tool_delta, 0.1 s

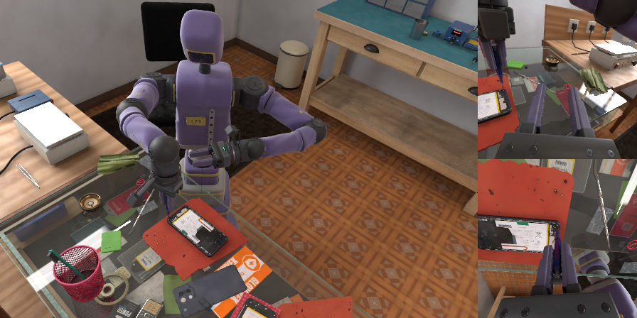R -116 702 552, -1 100 0, -89 -1 47, 9. L -59 685 696, -95 0 -33, -33 0 95, 28. Camera 788, 6 69 72, 100 -9 0

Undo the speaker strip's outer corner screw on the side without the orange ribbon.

R501500496500500504491 L500500500
